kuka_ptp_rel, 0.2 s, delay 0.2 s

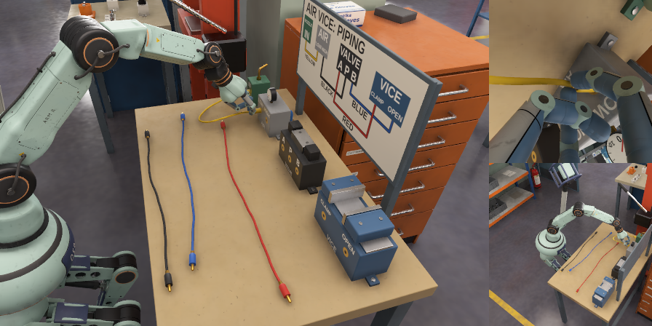R joints -25 30 76 -32 37 46, 655 235 52, 54 -2 -84, 84 -2 54, 16, tips 0 28 99, 10 3 142, -9 3 141. Torso joints 106. Base. Camera 342 -771 711, 22 73 -64, 96 -28 1

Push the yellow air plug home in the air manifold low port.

PTP_REL {A1 -0.03, A2 -0.07, A3 0.09, A4 -0.07, A5 -0.02, A6 0.07}
GRIP(34.9)
SET_index({index_x 6.8, index_y 6.1, index_z 2.8})
SET_middle({middle_x -8.5, middle_y 4.9, middle_z 4.1})
